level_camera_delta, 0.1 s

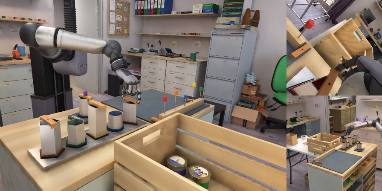R -36 228 724, -1 100 0, 74 1 -67, 46, tips 13 0 105, 13 79 106, 5 38 53, -9 36 47. Base. Camera 340, 1 28 96, 100 -5 0

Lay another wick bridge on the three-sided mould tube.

R500503500500500500485t500510501i501489502m500500501r500500500 B500500500
